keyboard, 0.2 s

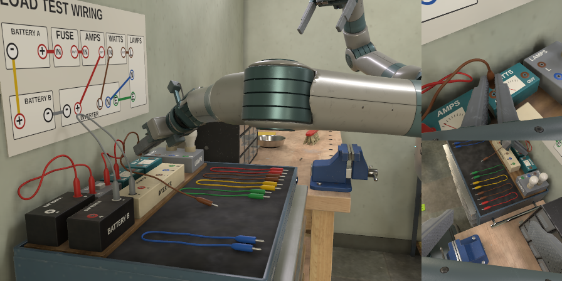R 348 -83 1369, -46 76 -45, -69 0 72, 128. L -188 241 1087, -63 50 59, 69 0 73, 11. Base. Camera 344, 0 20 98, 100 1 0

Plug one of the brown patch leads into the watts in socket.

L> x11
